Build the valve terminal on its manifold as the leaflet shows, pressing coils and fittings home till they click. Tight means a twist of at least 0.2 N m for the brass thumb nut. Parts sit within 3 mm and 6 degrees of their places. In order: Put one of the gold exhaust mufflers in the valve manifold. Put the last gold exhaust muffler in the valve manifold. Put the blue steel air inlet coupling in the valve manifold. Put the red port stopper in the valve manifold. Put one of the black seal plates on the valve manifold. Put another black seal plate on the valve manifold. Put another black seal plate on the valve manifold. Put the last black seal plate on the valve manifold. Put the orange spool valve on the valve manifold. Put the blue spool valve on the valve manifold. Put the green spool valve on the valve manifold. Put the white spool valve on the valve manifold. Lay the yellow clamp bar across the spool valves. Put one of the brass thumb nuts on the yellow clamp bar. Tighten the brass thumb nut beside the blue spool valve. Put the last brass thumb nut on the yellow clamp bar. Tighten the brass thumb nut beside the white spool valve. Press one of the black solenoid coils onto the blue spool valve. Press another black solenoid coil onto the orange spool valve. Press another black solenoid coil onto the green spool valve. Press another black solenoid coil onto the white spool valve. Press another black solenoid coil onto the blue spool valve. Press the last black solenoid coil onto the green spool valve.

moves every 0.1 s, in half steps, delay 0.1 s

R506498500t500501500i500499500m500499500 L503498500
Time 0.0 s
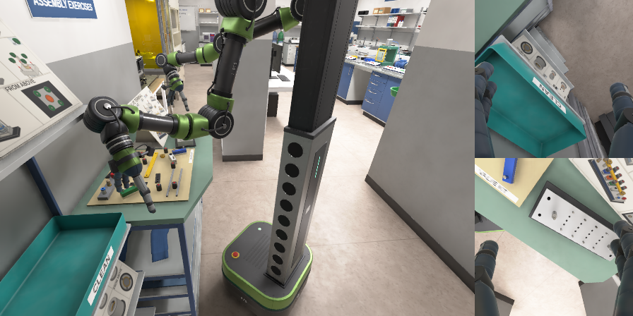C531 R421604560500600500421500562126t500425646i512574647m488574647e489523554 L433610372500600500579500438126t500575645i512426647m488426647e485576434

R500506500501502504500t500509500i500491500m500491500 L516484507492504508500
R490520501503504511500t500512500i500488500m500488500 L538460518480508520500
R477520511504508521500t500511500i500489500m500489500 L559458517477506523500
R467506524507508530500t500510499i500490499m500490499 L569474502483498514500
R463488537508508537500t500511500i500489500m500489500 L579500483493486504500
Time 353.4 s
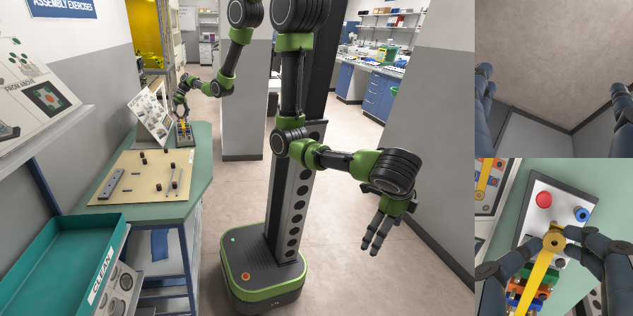C531 R411640614500600501561499580022t500479645i512519646m488518646e479576566 L603622353506600496581498559126t500575645i512426647m488426647e547587419

R501496499499412499500m500501500
R501496499499452499500
Rt500499500i500501500m500502500
hold
Ri500502501m500502501
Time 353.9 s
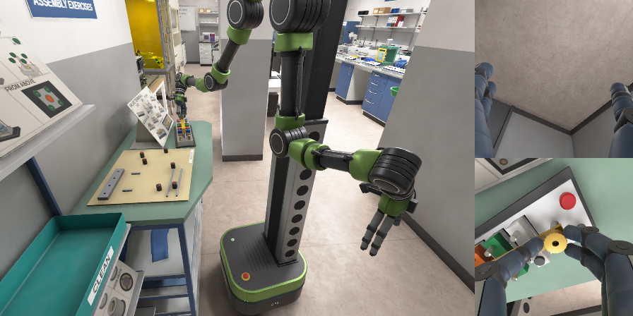C531 R411640614500600500516500599023t500479645i512519646m488519646e474571571 L603622353506600496581498559126t500575645i512426647m488426647e547587419

Rt500499501
R503498500500502500500t500503501i500496501m500497501
R503498500500504500500i500495500m500496500
R503498500500506500500t500505500i500494500m500495500
R501498499500508500500t500505500i500499500m500495500
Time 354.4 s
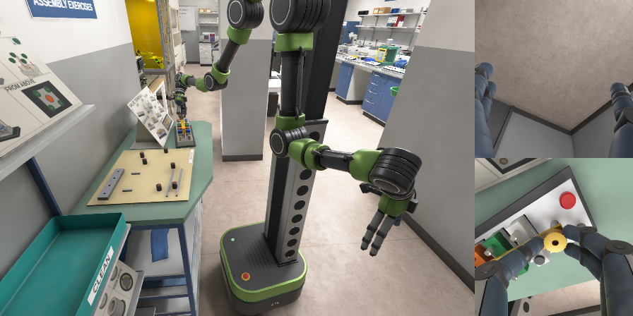C531 R411639614500600500518500598019t500481646i512517647m488518647e474572570 L603622353506600496581498559126t500575645i512426647m488426647e547587419

R501498499500530500500t500504498i500496498m500498499
R500500500500568500500t500510495i500491496m500494497
R501500501501600501500t500513494i500488495m500491496
R501498501500620503500
R503496500500626503500t500514495i500489496m500491497
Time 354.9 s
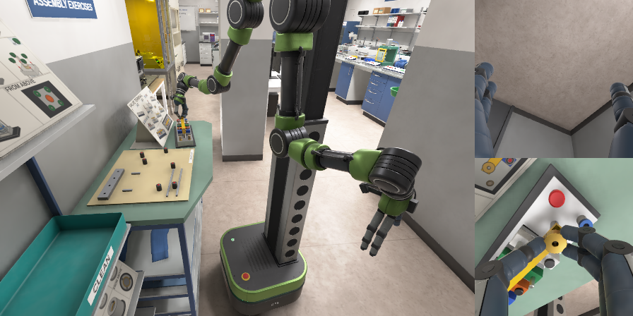C531 R411640614501600500562499578015t500483645i512516646m488515646e480576565 L603622353506600496581498559126t500575645i512426647m488426647e547587419

R501496501500628503500t500516493i500487495m500490496
R501496501500628503500t500518493i500486495m500488496
R503496500500628503500m500489496
R504496501501630501500
R504496501501630501500t500518492
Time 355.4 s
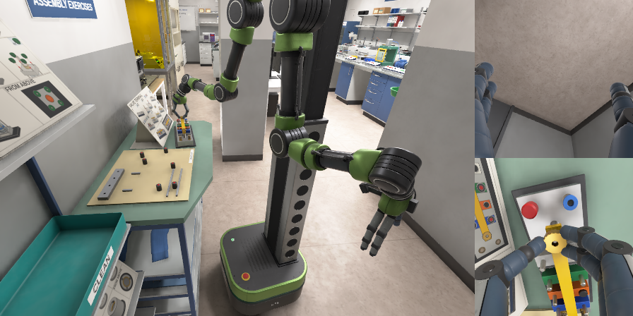C531 R411640614501600499600499497014t500483645i512515646m488514646e490583554 L603622353506600496581498559126t500575645i512426647m488426647e547587419

R504496501503606503500
R503496500503566503500
R503496500
hold
hold
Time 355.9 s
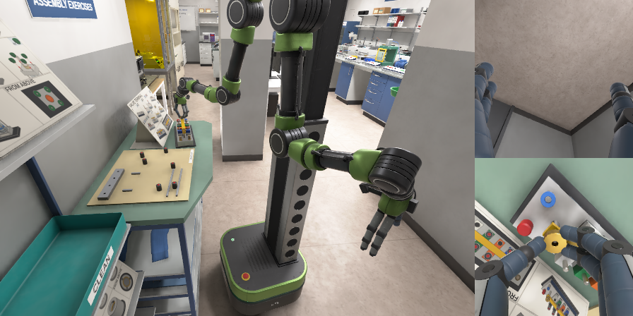C531 R410640614499600500587501451014t500483645i512515646m488514646e492584549 L603622353506600496581498559126t500575645i512426647m488426647e547587419

hold
R503496500500496500500t500513494i500490496m500492497
R503496500500488500500t500505498i500496499m500497499
R504496499500454500500t500499500i500501500m500501500
R504496499500416500500t500498500i500502500m500502500
